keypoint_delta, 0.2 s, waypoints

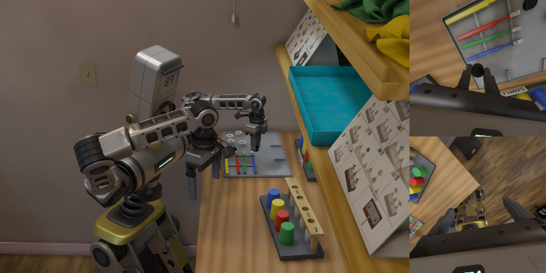R -5 702 1086, 0 100 0, -52 0 -85, 110. L 212 966 1792, 0 100 0, 57 0 82, 27. Base. Camera 1932, 0 46 89, 100 1 0

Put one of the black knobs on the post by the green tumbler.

R500500500 L505458396487501501515501498 B500500500
